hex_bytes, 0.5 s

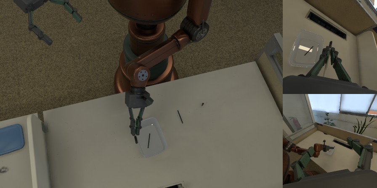R -262 739 549, 69 42 -59, -56 -20 -80, 127. L -44 1173 326, -7 66 -74, -92 -34 -21, 8. Camera 1338, -1 92 39, 100 1 0

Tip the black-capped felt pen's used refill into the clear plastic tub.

319687A2773B75692E8FE5F28C57249213FF5A2F63
